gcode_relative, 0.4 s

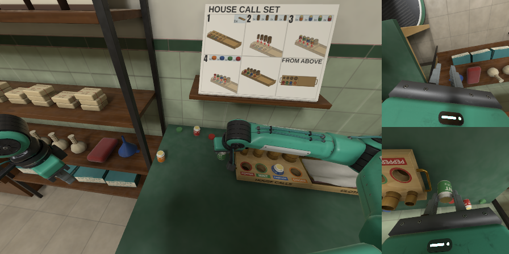R 539 -209 919, 43 -3 -90, 10 99 1, 37. L 438 340 999, 13 -1 -99, 59 81 7, 24. Base. Head -8 40. Camera 139 -11 1415, 76 -11 -64, -14 -99 0

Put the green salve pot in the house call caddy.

T1 G91 G1 X-36.3 Y-70.3 Z0.1 A-0.1 B-0.1 C0.1 S34.6
T2 G91 G1 X-0.1 Y-0.4 Z0.2
